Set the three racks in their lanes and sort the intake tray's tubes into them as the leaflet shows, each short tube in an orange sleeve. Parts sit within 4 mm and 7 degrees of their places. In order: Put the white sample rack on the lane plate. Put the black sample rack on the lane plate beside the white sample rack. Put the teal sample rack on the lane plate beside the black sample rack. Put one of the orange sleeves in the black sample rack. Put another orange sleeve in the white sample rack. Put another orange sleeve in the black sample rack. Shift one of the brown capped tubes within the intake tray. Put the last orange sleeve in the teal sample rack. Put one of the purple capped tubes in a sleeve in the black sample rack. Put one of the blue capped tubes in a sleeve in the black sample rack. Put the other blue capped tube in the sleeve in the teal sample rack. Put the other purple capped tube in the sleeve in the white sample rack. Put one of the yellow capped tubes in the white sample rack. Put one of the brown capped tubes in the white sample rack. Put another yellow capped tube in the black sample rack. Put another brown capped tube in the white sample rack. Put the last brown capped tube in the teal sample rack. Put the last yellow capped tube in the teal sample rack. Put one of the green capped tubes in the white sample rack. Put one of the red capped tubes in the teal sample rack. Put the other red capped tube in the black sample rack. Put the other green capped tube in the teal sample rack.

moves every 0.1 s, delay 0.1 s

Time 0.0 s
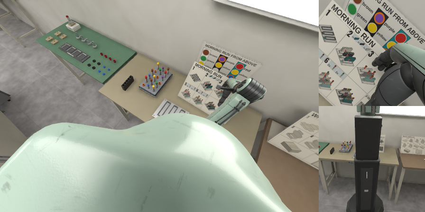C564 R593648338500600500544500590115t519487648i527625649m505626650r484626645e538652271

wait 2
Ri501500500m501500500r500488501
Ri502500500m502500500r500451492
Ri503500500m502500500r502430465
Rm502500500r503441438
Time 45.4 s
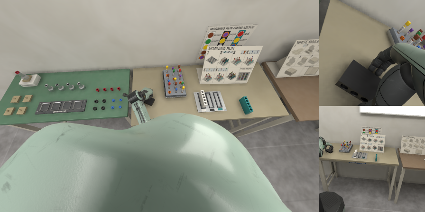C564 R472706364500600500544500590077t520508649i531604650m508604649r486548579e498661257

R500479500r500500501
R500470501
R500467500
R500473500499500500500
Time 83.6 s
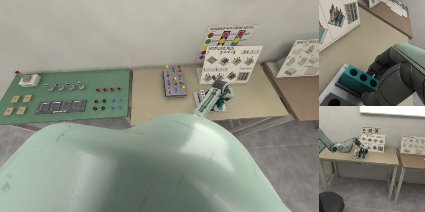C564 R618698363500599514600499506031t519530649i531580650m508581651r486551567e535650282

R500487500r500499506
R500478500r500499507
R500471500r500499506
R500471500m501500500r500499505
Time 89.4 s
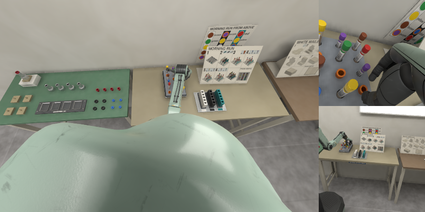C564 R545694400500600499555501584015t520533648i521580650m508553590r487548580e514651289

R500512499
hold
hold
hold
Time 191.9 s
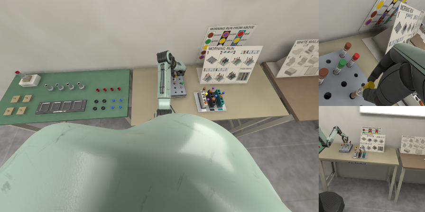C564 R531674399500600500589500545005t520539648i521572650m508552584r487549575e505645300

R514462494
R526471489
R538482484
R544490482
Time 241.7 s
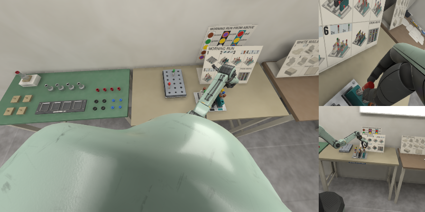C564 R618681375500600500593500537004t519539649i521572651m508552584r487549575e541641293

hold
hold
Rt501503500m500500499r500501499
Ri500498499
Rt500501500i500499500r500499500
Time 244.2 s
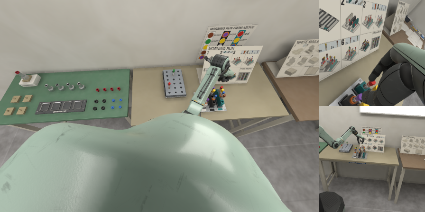C564 R596665378501600500591499541013t519533649i521579650m508552590r487548579e530646293

R446505506499497501500
R447504506499498501500
R446505507499497501500
R446505507
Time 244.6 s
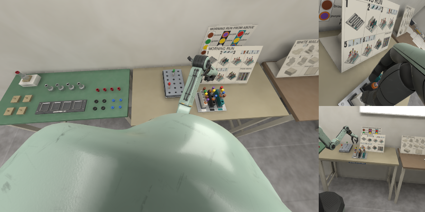C564 R575667381500600500590499544013t519533649i521579650m508552590r487548579e522648291

R446504506500497501500
R447504506500497501500
R447504506500497501500
R447504506500497500500
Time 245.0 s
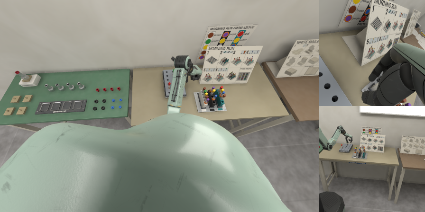C564 R548669384500600500588500548013t519533649i521579650m508552590r487548579e510651290

R447504506499497500500
R450504506499497501500
R457505506
R471510503500499501500
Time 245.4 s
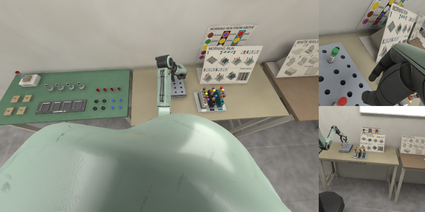C564 R528671386501600500586499551013t519533649i521579650m508552590r487548579e504651290

R485513501500499501500
R495509500
hold
hold
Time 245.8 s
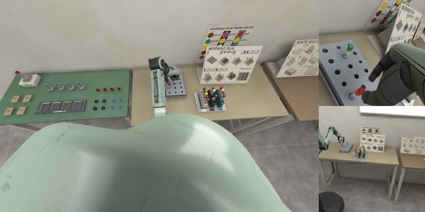C564 R519675387500600500585500552013t519533649i521579650m508552590r487548579e501651289

R501511500
R501523499500499500500t500502500
R501525499t500506500i500496501
R501520500
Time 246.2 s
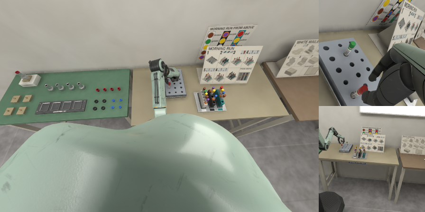C564 R519681387500600499585500553012t519534649i521579650m508552590r487548579e501653286

R500512500t500505500i500495500
Rt500505500i501494500
Rt500505500i501493500
Rt501502499i501496499m500500499
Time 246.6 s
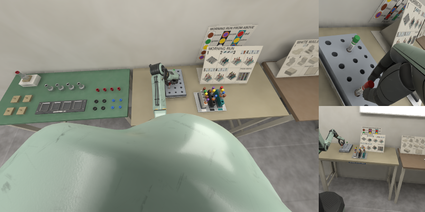C564 R519685387500600500585500553004t519540649i521574651m508552590r487548579e501653286

Rt501503498m500500497r500500498
Rm501500496r500500497
R500498500m501500496r500500497
R500490500m500500497r500501497
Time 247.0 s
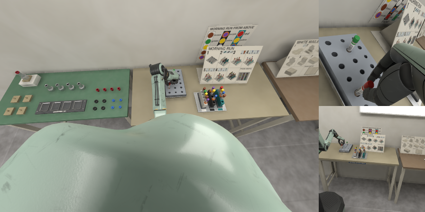C564 R519685387500600500585500553004t520540648i521573651m508553587r487549577e501653285

R500480500
R500474500
R500470500
R501462500
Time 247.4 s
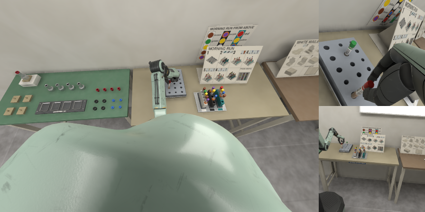C564 R519676387500600500585500553004t520540648i521573650m508553584r487550575e501652289

R505456499
R516462493
R529472488
R539484483
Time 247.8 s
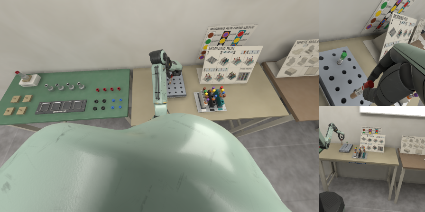C564 R524659385500600500585500553004t520540648i521573650m508553584r487550575e504649293

R545491480
R547495479
R547495479
R547495480
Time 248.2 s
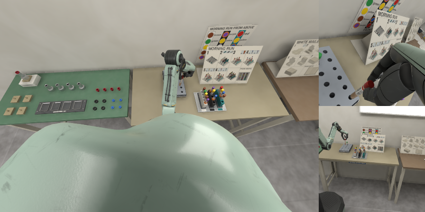C564 R544655376500600500585501553004t520540648i521573651m508553584r487550575e512651289

R547495480
R547495479
R547494479
R546494479
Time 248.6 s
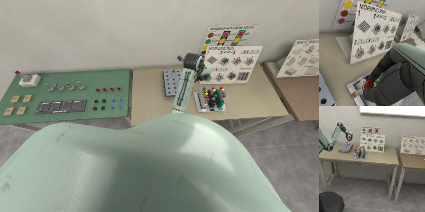C564 R562653368500600500585501553004t520540648i521573651m508553584r487550575e518652287

R546494480
R547495480
R547495479
R545495480
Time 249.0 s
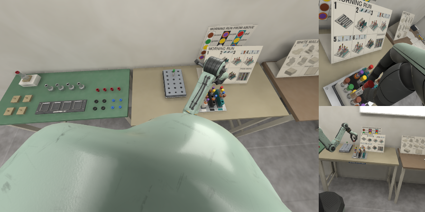C564 R583651359499600500585501553004t520540648i521573651m508553584r487550575e528651284

R542496482
R531505486500501499500
R519516491
R508529496
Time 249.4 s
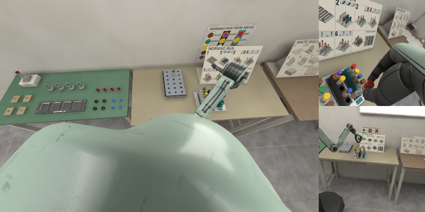C564 R600651351499600500585501553004t520540648i521573651m508553584r487550575e536649282

R502537499
R500533500
R499524500
R499513500
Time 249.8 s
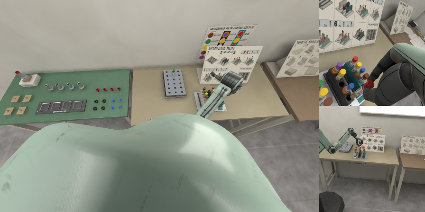C564 R603664350500600499585501552004t520540648i521573651m508553584r487550575e532653276

hold
hold
hold
hold
R500502499501500499500
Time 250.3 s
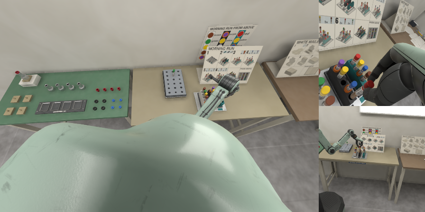C564 R603667350500600500585500552004t520540648i521573651m508553584r487550575e531654275

R500506498502500498500
R499509498502500498500
R499511498
R500512499
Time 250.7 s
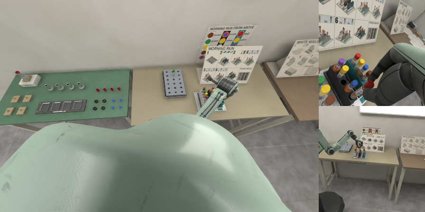C564 R603670350502600502585497552004t520540648i521573651m508553584r487550575e529655272

R500514500
R500517500
R499520499
R499518499
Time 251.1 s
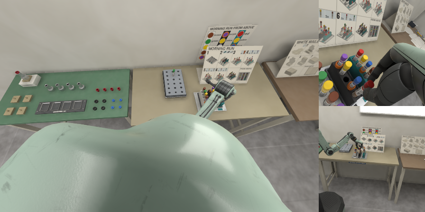C564 R603676349502600502585497552004t520540648i521573650m508553584r487550575e527656270

R499512500
R500506500
hold
hold
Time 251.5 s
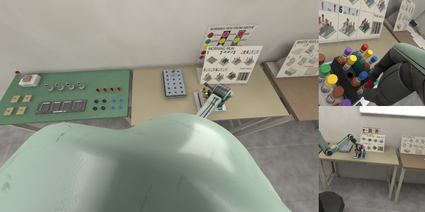C564 R603682349503600502585497552004t520540648i521573650m508553584r487550575e525657268

hold
Rt500501500i500498500
Rt500501500i500499500
Rt500499500i500501500
hold
Rt500499500i500502500
Rt500499500
Rt500496500i499504500
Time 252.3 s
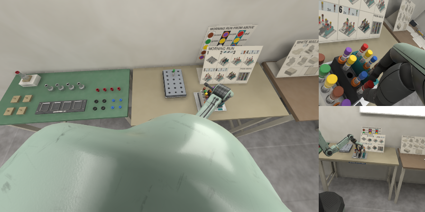C564 R603682349503600502585497552006t519538648i521575651m508553584r487550575e525657268

Ri499504499m500500502r500499502
Rm500500503r500499503
Rr500499504
R500494500t500499500m500500503
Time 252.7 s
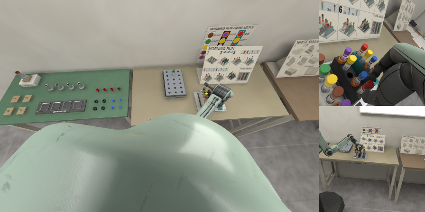C564 R603682349503600502585497552012t519535648i521578650m508553587r487549577e525657268

R500483500r500500502
R497474504
R490470509500501500500m500500501
R481476518500503500500
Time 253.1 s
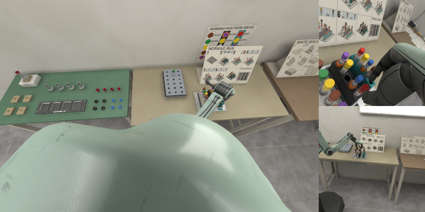C564 R602674351503600502585496552013t519534648i521579650m508553589r487548580e527656272

R471489529499505500500
R464499535499506501500
R463503537499507501500
R463503537500507501500
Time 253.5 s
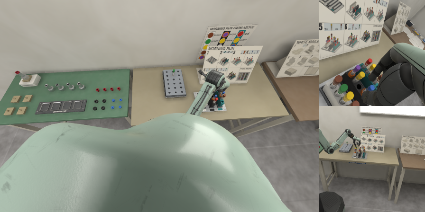C564 R589669363503600501589497545013t519534648i521579650m508552589r487548580e524653280

R462503537500506501500
R462503537500506500500
R462504537500506500500
R462504537500506501500
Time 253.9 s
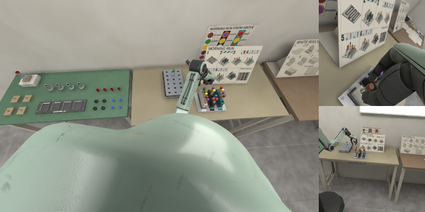C564 R574671378502600501593498537013t519534648i521579650m508552589r487548580e520650289

R462503537500506501500
R462503537500506501500
R463503537500506501500
R463503537500506501500
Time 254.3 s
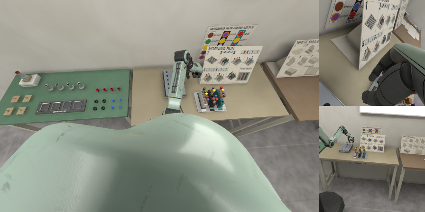C564 R555673396501600500596499526013t519534648i521579650m508552589r487548580e512641305

R462503536500506501500
R464503534500506500500
R467503531501506500500
R472502528501505501500
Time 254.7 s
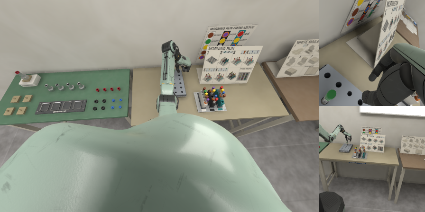C564 R539674412501600499599499517013t519534648i521579650m508552589r487548580e505628320

R478501522500503501500
R484500515500502500500
R492500507
hold
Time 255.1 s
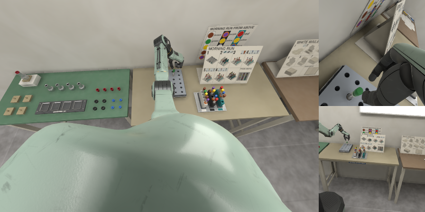C564 R530675421501600499599499512013t519534648i521579650m508552589r487548580e502618327

R501500500501500501500
R501500500
hold
R500502500
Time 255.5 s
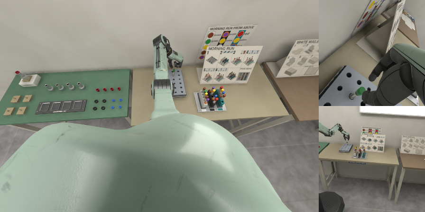C564 R530675421500600500599500512013t519534648i521579650m508552589r487548580e502619327

R500512500
R500521499t501501500i500499500
R501523499t500504500i500496500
R501519500
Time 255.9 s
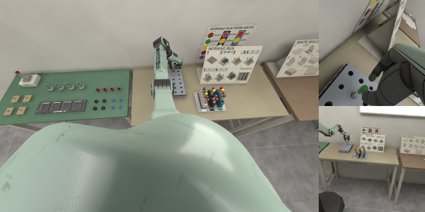C564 R530680421500600500599500512013t519534648i521579650m508552589r487548580e502619327

R500510500t500504500i500496500
R500503500t500504500i500496500
Ri500496500
Rt500504500i501496500
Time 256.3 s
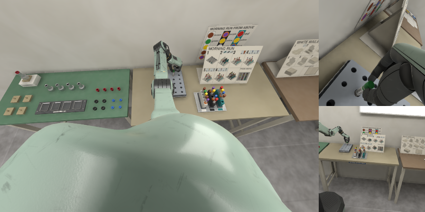C564 R530685421500600500599500512006t520539648i521574650m508552590r487548580e502618328

Rt500502499i500497499m500500499r500500499
Rm500500497r500500497
R500498500i500498499m500500496
R500488500t500503499m500500496r500500497
R500479500r500501498
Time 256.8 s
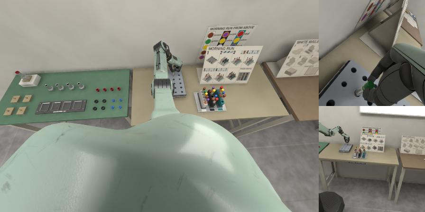C564 R530685421500600500599500512005t520539648i521573650m508553587r487548577e502618327

R500473500
R500467500
R502459499
R506456495
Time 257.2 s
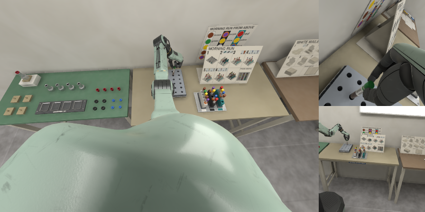C564 R530671421500600500599500512005t520539648i521573650m508553585r487549575e502619327

R517463487
R528475478
R537486472
R541492469
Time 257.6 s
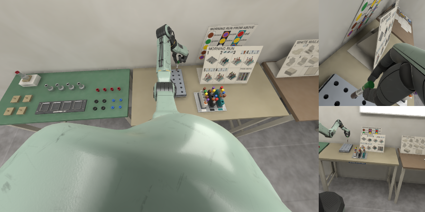C564 R539657414500600501599500512005t520539648i521573650m508553585r487549575e508625322

R542494467
R542494467
R542494467
R542494468
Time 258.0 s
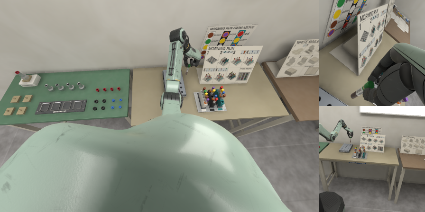C564 R557653400500600501599500512005t520539648i521573650m508553585r487549575e516634313

R542494468
R541494468
R541493468
R541493468
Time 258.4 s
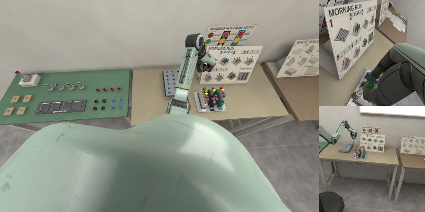C564 R576651385500600500599500512005t520539648i521573650m508553585r487549575e525638306

R541493468
R542494468
R542494468
R541493468
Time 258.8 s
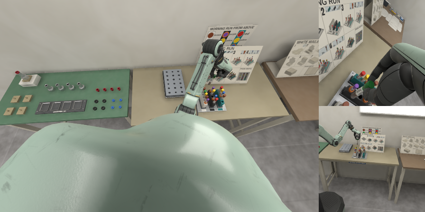C564 R594648371500600500599500512005t520539648i521573650m508553585r487549575e534640300

R541493468
R540493468
R537495471
R530501477
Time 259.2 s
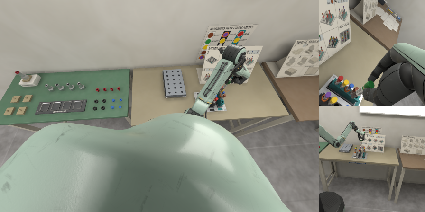C564 R612645357500600500599500512005t520539648i521573650m508553585r487549575e543640294

R519514486
R509528493
R502540497
R499544500
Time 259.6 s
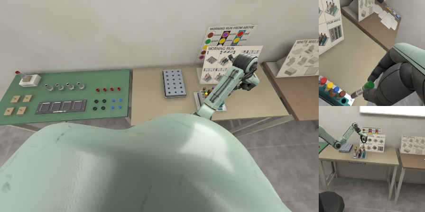C564 R620653351499600500599501512005t520539648i521573650m508553585r487549575e542644288

R499536500
R500524500500500499500
R500512500
hold
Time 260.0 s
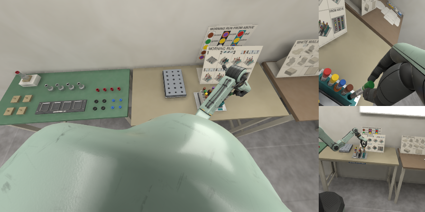C564 R620666351500600499599500512005t520539648i521573650m508553585r487549575e539647285

hold
hold
R501504500
R501509500
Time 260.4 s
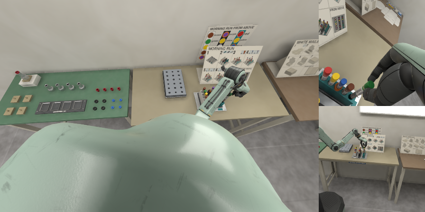C564 R619667351500600499599500512005t520539648i521573650m508553585r487549575e539647284

R501513500
R500515500
R498519500
R498522500
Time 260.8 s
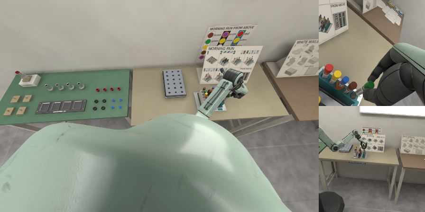C564 R620674351500600499599500512005t520539648i521573650m508553585r487549575e537648282

R498520499
R499515499
R499509500
hold
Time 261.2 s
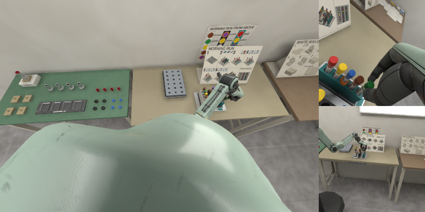C564 R619682351500600499599500512005t520539648i521573650m508553585r487549575e536650281

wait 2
Rt500501500
Rt500501500i500499500
Rt500499500i500501500
hold
Rt500499500i500502500
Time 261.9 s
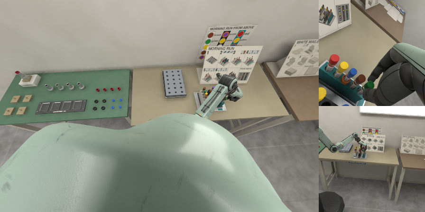C564 R619682351500600499599500512006t519538648i521574650m508553585r487549575e536650281

Rt500498500
Rt500497500i499504500
Rt500497500m500500502r500499502
Rm500500503r500499503
